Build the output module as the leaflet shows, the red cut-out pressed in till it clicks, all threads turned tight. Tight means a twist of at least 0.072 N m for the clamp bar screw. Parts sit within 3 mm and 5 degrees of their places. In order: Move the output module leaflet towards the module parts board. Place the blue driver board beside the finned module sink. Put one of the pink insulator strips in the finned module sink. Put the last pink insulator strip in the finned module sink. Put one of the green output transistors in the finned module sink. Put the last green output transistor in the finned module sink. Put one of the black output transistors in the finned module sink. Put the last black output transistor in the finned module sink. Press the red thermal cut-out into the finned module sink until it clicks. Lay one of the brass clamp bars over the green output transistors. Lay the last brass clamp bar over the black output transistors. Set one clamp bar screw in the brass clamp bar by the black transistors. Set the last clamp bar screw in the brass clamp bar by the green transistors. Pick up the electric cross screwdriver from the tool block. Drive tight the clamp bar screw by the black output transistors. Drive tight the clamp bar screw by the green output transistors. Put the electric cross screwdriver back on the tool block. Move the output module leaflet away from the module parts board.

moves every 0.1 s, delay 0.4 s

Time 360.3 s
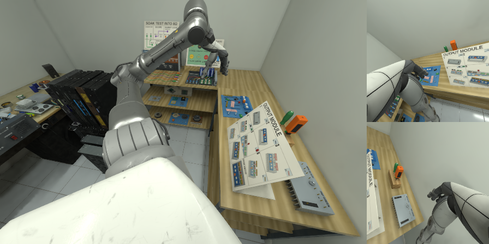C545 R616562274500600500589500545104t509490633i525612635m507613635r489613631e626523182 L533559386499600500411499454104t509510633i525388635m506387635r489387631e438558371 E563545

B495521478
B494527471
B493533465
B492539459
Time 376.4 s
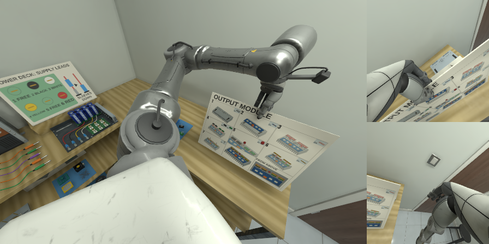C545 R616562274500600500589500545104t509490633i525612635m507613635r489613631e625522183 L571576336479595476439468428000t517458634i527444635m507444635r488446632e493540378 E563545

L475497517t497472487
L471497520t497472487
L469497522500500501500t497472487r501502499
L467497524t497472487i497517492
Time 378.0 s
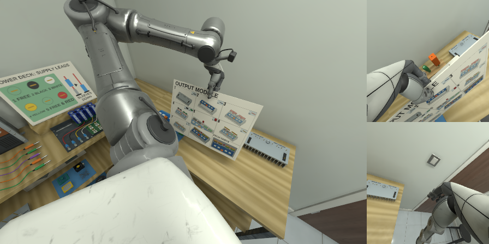C545 R616562274500600500589500545104t509490633i525612635m507613635r489613631e626523182 L527575370478594475439467428000t517458634i525444635m507445635r489447631e432508357 E563545

L466497524t495471486i495508496r500505498e489493485
L466497524t495472487i497511495r500507497
L466497524t495473488i496514494
L466497524t495473487r500503499
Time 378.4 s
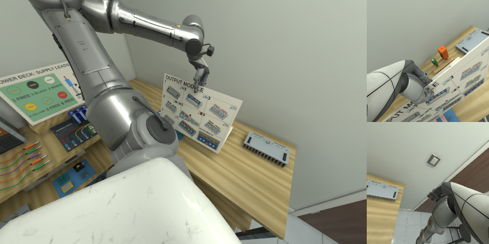C545 R616562274500600500589500545104t509490633i525612635m507613635r489613631e626522182 L512574381479594475439467428000t517459634i528446635m507445635r489446631e424500346 E563545

L466496523t495473488i496516493
L467497523t495473488i498518492
L467497524t495473488i498519491r500502499
L467497525t495473488i496516493
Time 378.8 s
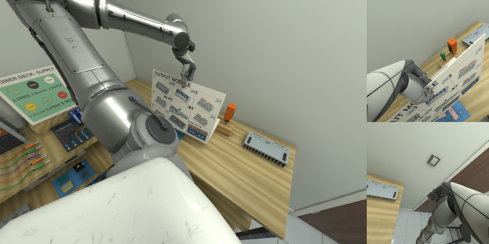C545 R616562274500600500589500545104t509490633i525612635m507613635r489613631e626522182 L498574392479594475439467428000t517458633i525443635m507445635r489449630e420498339 E563545

L471497528501499500500t495471487i494509496m499506497r500505497
L476497531t495472487i496511495m499507496r500508496
L484498535501499501500t495473487i498515493r500505497
L495499538501499501500t495473488i497518492r500502499
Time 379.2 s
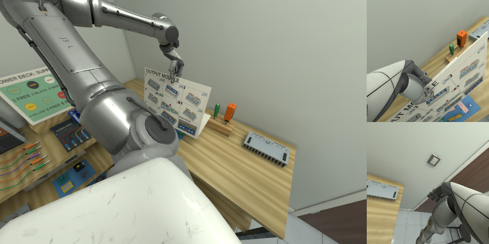C545 R616562274500600500589500545104t509490633i525612635m507613635r489613631e626522182 L483573403479594475439467428000t517459634i528445635m507445635r489447631e417497336 E563545

L506500538501499501500t495473488i497517492
L514500537501499500500t495473487m499506497r500501500
L520500535501498500500t495473488i496514494r501504498
L524500532502498500500t495472487i495510495r501506497
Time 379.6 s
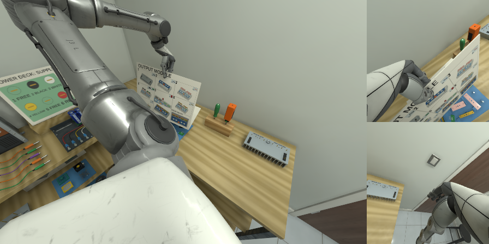C545 R616562274500600500589500545104t509490633i525612635m507613635r489613631e626522182 L473573417480595475439467427000t517458634i525442636m507446635r488450629e419500341 E563545

L525500530502498500500t495472487i495509496r501508496
L524500529t495472487i495512494r500505497
L522502527501499500500t495473488i496515493r500503498
L520505523501498500500t495473488i496517492m500506497r500501499
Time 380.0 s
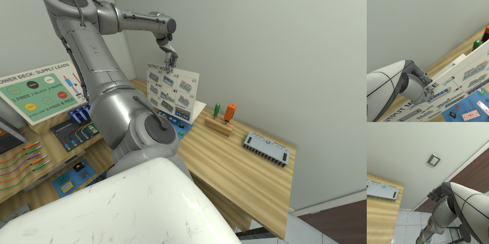C545 R616562274500600500589500545104t509490633i525612635m507613635r489613631e626522182 L478574434480595474441467426000t517459634i528445635m506445635r488445632e427508353 E563545

L516509517t495474488
L510515510t494474488i498517492
L505517504t494474488i501520490
L502516500t494474488i499518492r500501500
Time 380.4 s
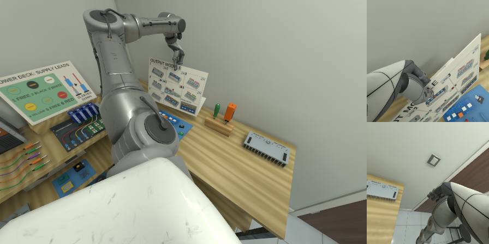C545 R616562274500600500589500545104t509490633i525612635m507613635r489613631e626522182 L488575448481595475442468425000t517458633i525442635m506445635r489449629e439518365 E563545

L500512498t494472487i495510495
L499509498t495472487i496509496r500505498
L500505498t494472487i496511495r500506497
Lt494473488i496513494
